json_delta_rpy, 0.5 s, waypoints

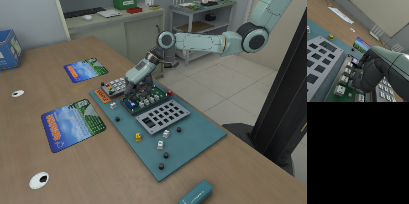R 673 60 36, 9 4 -99, 90 42 10, 10, tips 22 36 128, 24 77 131, 8 52 89, -13 48 79. Base. Camera 656 705 522, -6 -78 -62, -100 9 -2

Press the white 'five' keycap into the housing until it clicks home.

{"arm": {"position": {"x": -2.0, "y": -3.8, "z": 9.9}, "rotation": {"roll": -0.1, "pitch": 0.2, "yaw": -1.4}, "thumb": {"thumb_x": -0.4, "thumb_y": -0.4, "thumb_z": 1.4}, "index": {"index_x": 0.0, "index_y": 0.0, "index_z": -0.1}, "middle": {"middle_x": 0.0, "middle_y": 0.1, "middle_z": 0.2}, "ring": {"ring_x": 0.0, "ring_y": 0.3, "ring_z": -0.5}}}
